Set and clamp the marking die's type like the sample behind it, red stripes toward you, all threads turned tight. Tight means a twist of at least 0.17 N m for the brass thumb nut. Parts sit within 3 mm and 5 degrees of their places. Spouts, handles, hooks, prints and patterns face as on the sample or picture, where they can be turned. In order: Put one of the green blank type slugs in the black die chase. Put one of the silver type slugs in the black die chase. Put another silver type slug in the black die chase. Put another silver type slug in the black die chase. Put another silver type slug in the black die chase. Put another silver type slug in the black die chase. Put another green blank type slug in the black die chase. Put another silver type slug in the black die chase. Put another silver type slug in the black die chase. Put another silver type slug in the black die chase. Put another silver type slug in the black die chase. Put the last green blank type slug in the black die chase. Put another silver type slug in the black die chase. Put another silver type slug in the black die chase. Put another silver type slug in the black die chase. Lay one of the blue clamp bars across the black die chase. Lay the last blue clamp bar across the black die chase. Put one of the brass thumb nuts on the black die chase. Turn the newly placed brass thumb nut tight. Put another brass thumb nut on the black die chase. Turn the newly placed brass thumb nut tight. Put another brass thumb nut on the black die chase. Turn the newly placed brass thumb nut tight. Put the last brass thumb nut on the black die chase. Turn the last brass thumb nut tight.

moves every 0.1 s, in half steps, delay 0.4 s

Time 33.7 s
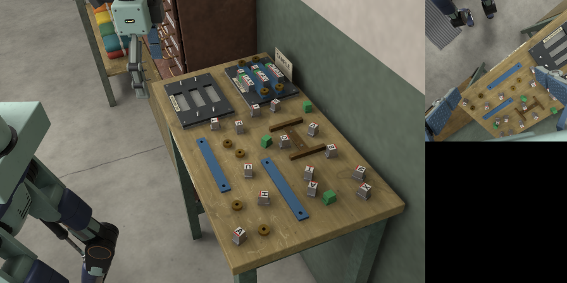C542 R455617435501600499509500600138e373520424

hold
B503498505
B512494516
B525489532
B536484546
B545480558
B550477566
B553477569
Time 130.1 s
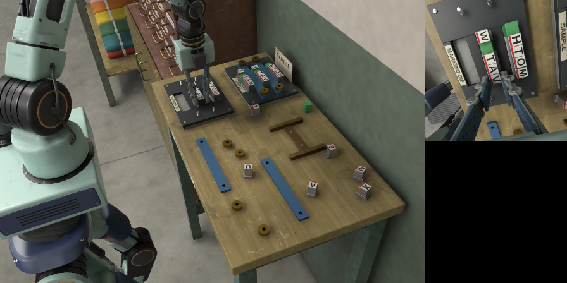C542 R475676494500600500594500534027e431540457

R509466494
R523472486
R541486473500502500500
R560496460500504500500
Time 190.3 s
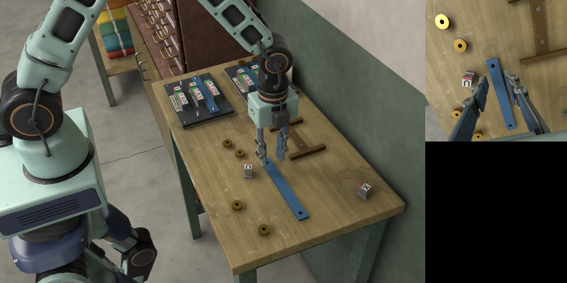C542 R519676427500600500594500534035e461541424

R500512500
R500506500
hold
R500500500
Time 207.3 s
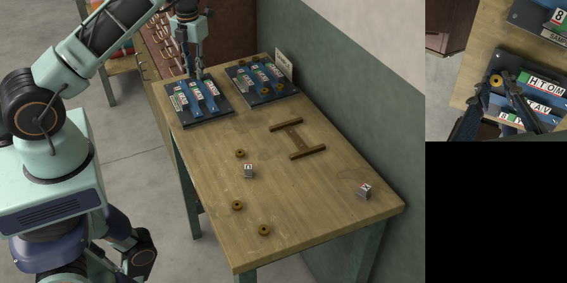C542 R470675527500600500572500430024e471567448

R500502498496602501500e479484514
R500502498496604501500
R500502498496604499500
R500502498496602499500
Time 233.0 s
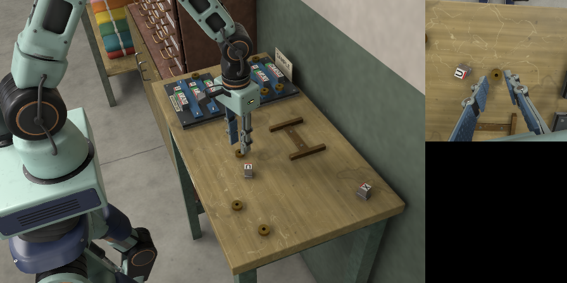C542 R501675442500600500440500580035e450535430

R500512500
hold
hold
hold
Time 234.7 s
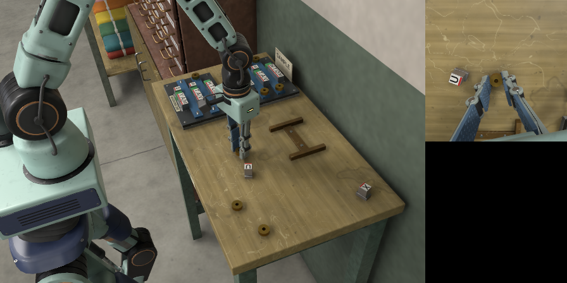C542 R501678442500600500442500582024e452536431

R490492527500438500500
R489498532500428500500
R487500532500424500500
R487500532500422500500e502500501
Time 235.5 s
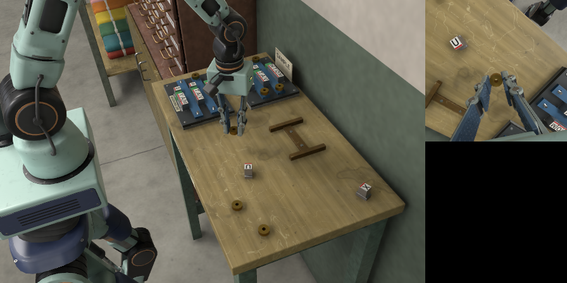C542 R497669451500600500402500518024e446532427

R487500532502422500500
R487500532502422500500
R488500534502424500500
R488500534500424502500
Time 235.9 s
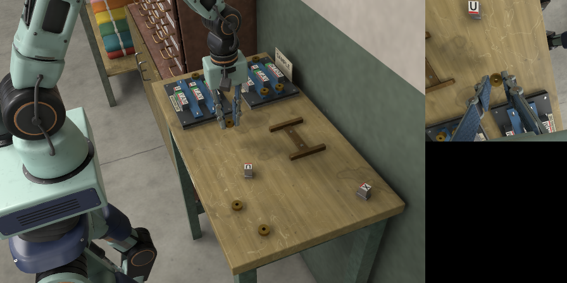C542 R495669458500600500406500467024e447532427

R487500532500424500500
R487500532502422500500
R488500534502422500500
R488500534500424500500
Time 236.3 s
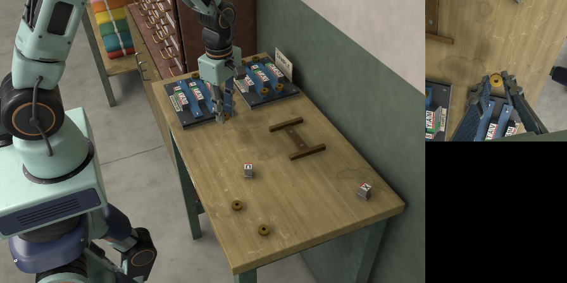C542 R492669465500600500440500420024e449533426

R488500534500424500500
R487500532502424500500e513510503
R487500532502422501500e513510501
R487500532502424501500
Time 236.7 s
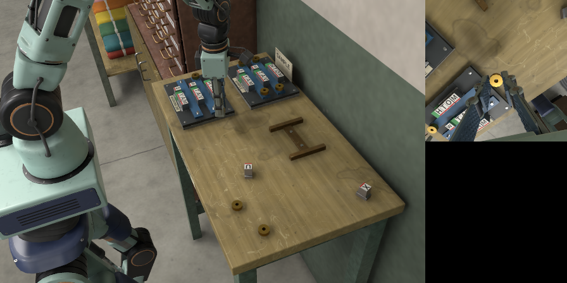C542 R489669474500600500502500400024e453535426

R487500530502428500500
R490504527502436500500
R493512520500452500500e530522497
R495518514500468500500e532524494
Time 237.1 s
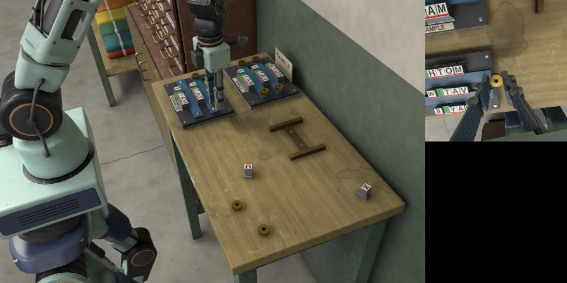C542 R486669481500600500557500418024e456538426

R498516507500484500500e523520494
R497510503e514512497
hold
hold
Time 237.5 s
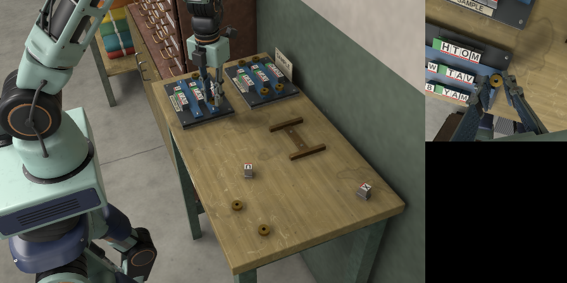C542 R485671485500600500582500443024e460541426

hold
R500502500
R500502498
R500502498
R500504500
R500506500
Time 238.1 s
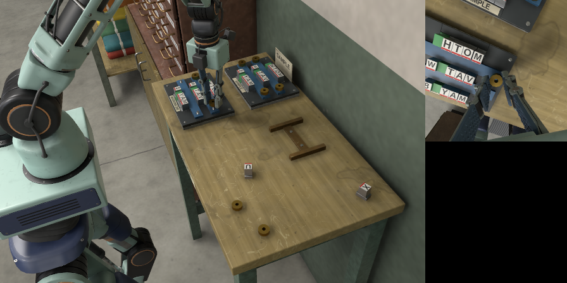C542 R484673486500600500585500447024e463543425

R500506500
R498506500
R498506500
R500504500
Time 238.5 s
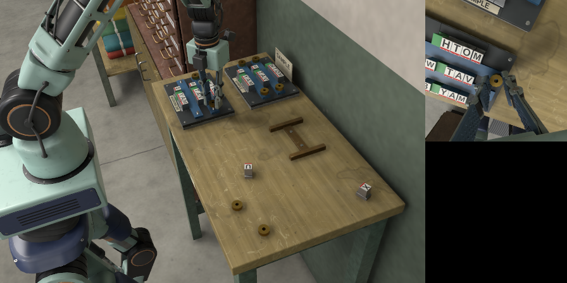C542 R484674486500600500585500447024e464544425

hold
hold
hold
R500498500500508500500
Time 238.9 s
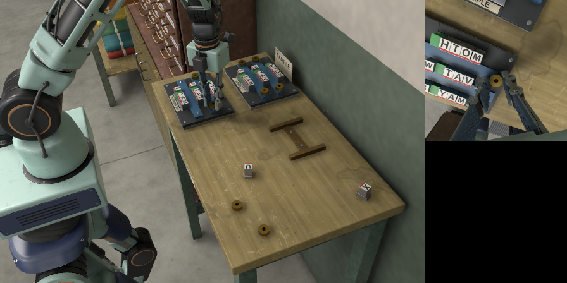C542 R484675486500600500585500447024e464544426

R500500500500522500500
R500500500500554500500
R500500500500586500500
R500500500498600500500
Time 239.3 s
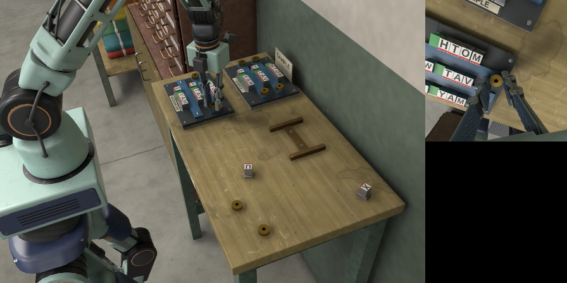C542 R484675486500600500585500447024e464544426

R500500500498602500500
R500500500498602500500
R500500500498602499500
R500500500498602499500
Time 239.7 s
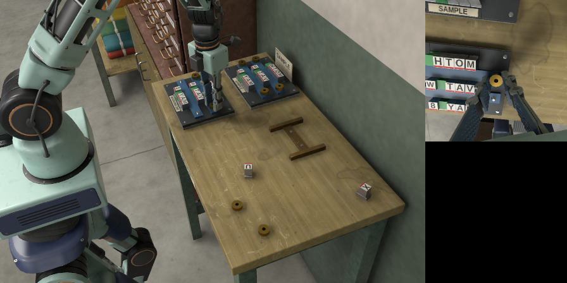C542 R484675486500600500550500413024e460542430

R500500500496604501500
R500500500496602501500
R500500500496604499500
R500500500498602499500
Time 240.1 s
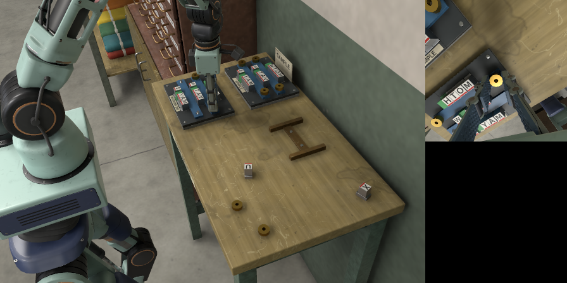C542 R484675486500600501474501403024e454540435

R502500500498602500500
R502500500498604500500
R502500500498602500500
R502500500498602500500e471498526
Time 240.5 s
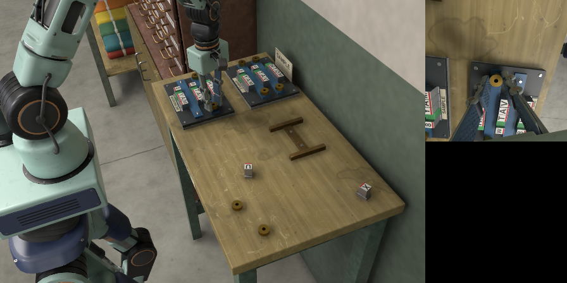C542 R484675486500600500419500441024e450539440

R502500500500604498500
R502500500498604499500
R501500498498602499500
R501500498498600499500
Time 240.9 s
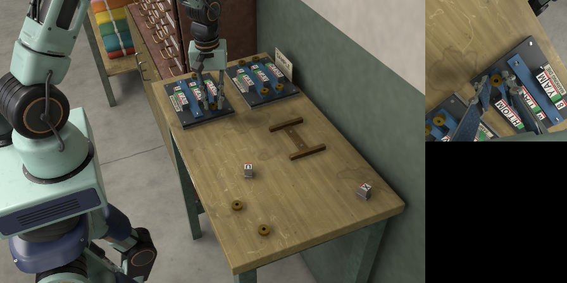C542 R484675486500600500403500524024e444538446

R501500498498602499500
R503500497498604499500
R503500497498602499500
R503500497496602499500
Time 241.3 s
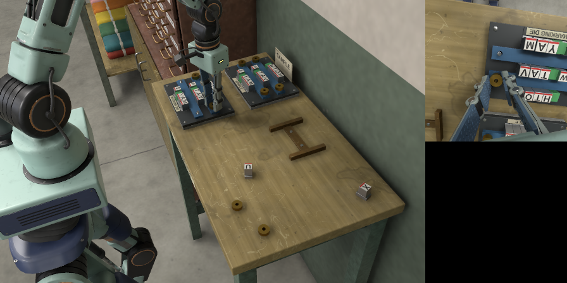C542 R484675486499600500440500580024e440539450

R503500497496604499500
R503500497495602497500
R503500497498600499500e467512533
R503500497498602499500
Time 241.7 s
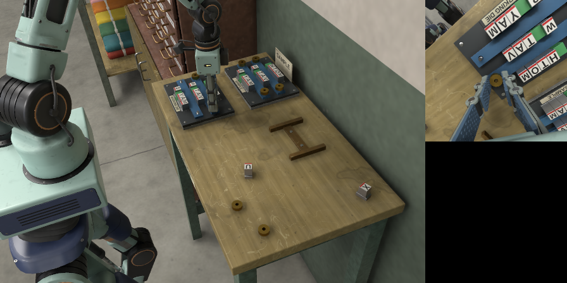C542 R484675486499600501523499597024e434540456

R503498497498604499500
R503498497498604499500
R505498497498602499500
R505498497498602499500
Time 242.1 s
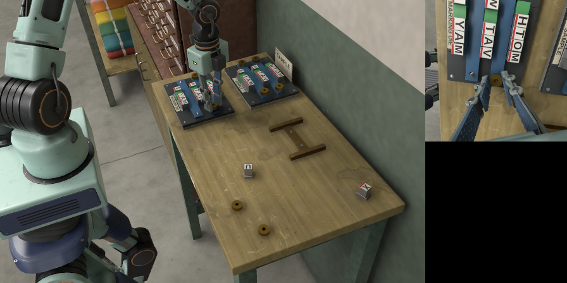C542 R484675486499600501585500553024e427542463

R505498497498600499500
R505498497498592499500
R505498497498580499500
R505498497498562499500
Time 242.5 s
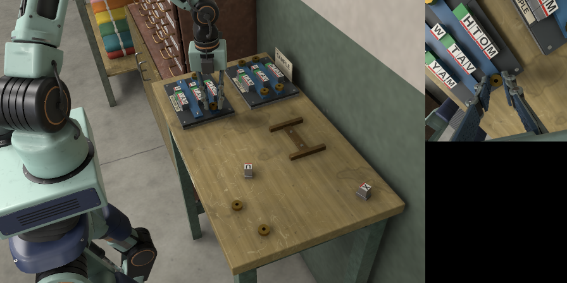C542 R484675486500600500599500487024e423545467

R505498497498542499500
R505498497498522499500
hold
hold
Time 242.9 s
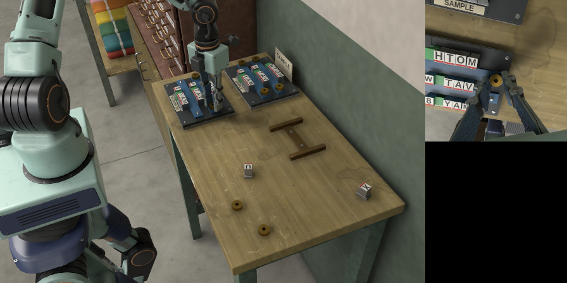C542 R484675486499600500563501423024e417550473

R503498497500490498510
R502498500500476498500
R498500499500444498500
R498502499500412500500e516484482
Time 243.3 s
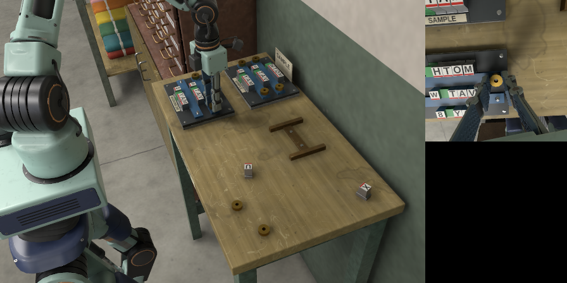C542 R484675486499600500551501414024e417551474

R500502498500398500500
R500500500500396500500
R498500500500398500500
R498500500500394500500
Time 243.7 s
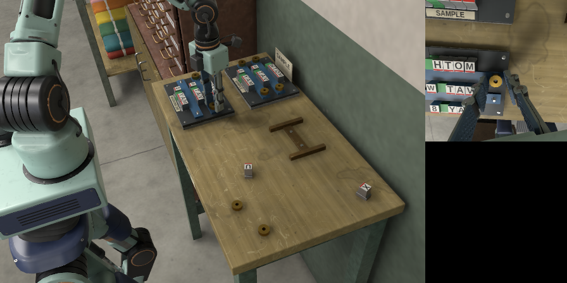C542 R484675486500600500575500434034e419548471

R500500500500396500500
R500500500500398502500
R500500500500398502500
R500500500500396500500
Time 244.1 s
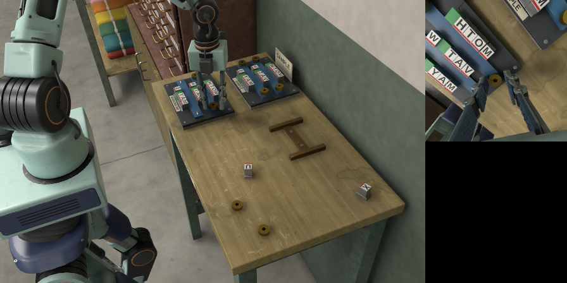C542 R484675486500600500600500496034e423545467

R498498500502394500500
R498500499500396502500
R500500500500396500500
R500500502502398500500
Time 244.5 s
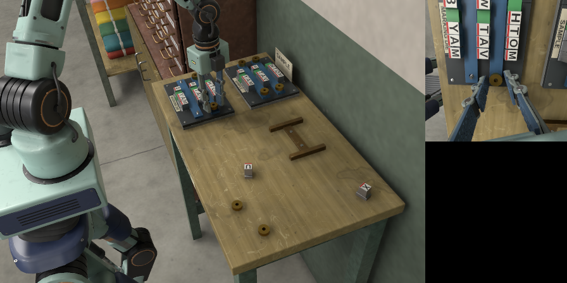C542 R484675486500600500573500568034e429541461

R498500500500398502500
R500500498500398502500e520498481
R500500500500396500500
R500500500502394500500
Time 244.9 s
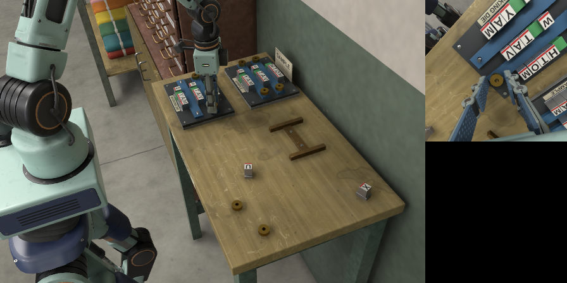C542 R484675486500600500502500600034e435539455

R500500500502398500500
R500500500500398500500
R498500500500398500500
R500500500500396502500
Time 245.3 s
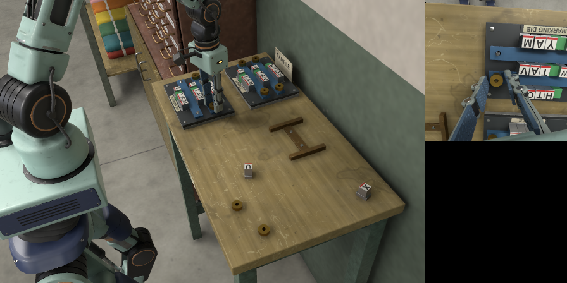C542 R484675486500600500431500572034e440539450

R500500500500396502500
R500500500502396500500
R500500500502396500500
R500500500500396500500
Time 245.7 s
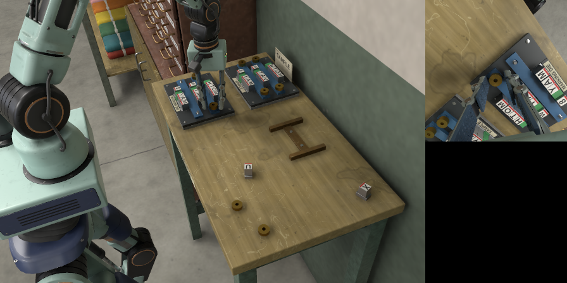C542 R484675486500600500400500502034e445538444

R500500500500398500500
R498500500502396501500
R500500500502396501500e523506478
R500500500500398500500
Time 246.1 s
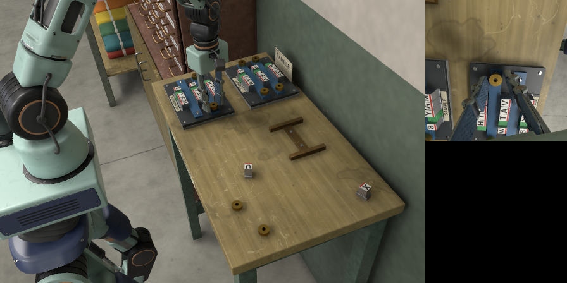C542 R484675486500600500429500430034e451539439

R498500500500396500500
R500500500502396500500
R502500500502406500500
R500500500500420500500
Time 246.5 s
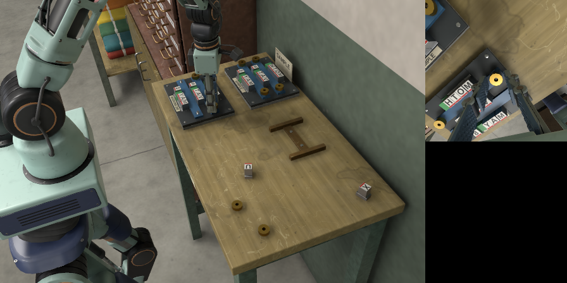C542 R484675486500600500498500400034e456541433

R498500500500440502500
R498500500500458502500
R500500500502478500500e511508487
hold
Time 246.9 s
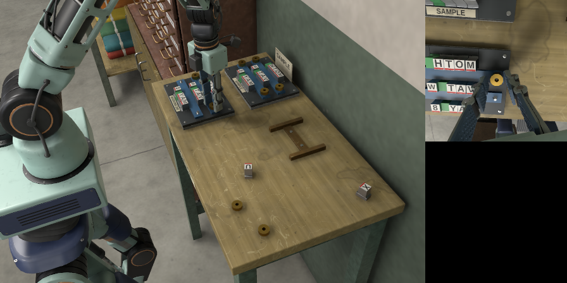C542 R484675486500600500568500427034e462543428

R500500498500500500500
hold
hold
hold
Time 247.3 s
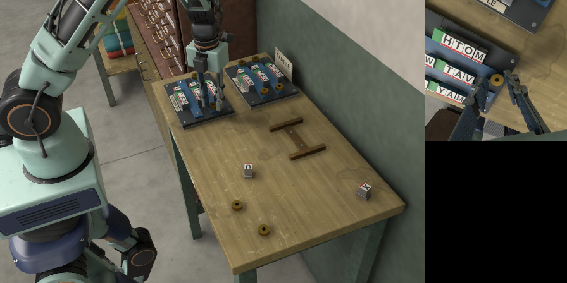C542 R484675486500600500589500454034e465545425

R500502500500510500480
R500502500500524500500
R500502500500556500500
R498500500498588500500
R498500500498600500500
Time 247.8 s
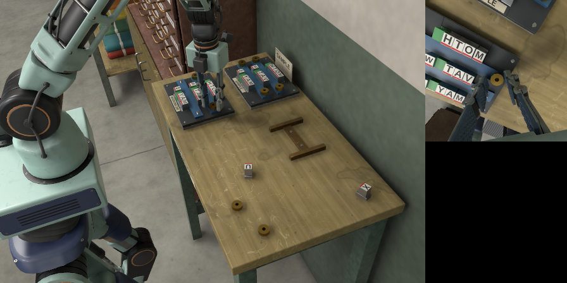C542 R484675486500600500588500453034e465545424

R498500500498604500500
R498500500498604500500
R498500500498604500500
R498500500498604500500
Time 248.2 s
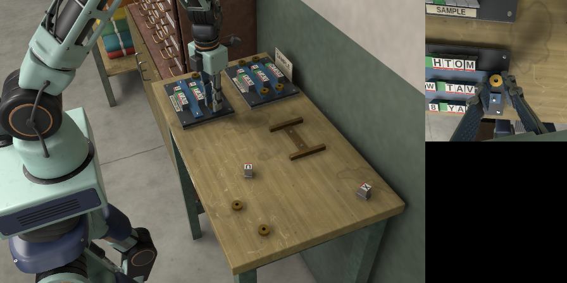C542 R484675486500600500547500412023e461543429

R498500500498604500500
R498500500498606500500
R498500500498604500500
R498500500498604500500
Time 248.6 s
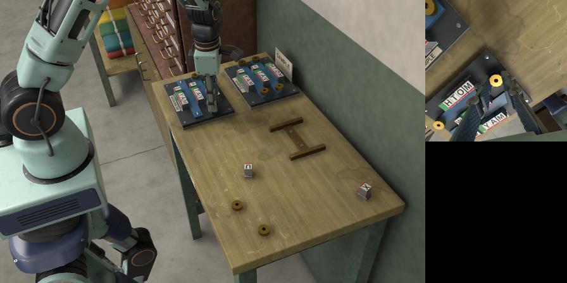C542 R484675486500600500480500402023e457541433

R498500500498602500500
R498500500498602500500
R498500500499604502500
R500500500499604502500
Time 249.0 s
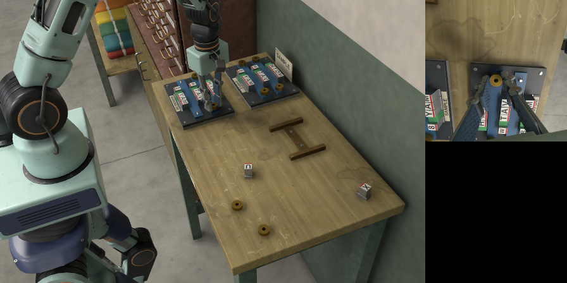C542 R484675486501600501416501446023e451539438

R500500500499606502500
R500500500498602500500
R500500500498604500500e470502530
R500500500498604500500
